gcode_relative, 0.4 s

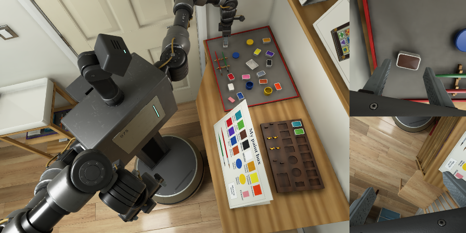R 353 -154 491, 0 0 -100, 0 100 0, 110. L -52 767 62, -1 0 -100, 60 -80 0, 54. Base. Camera 533 -78 1178, -39 21 -90, 73 67 -16

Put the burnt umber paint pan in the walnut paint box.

T2 G91 G1 X-0.5 Y-1.3 Z-27.6
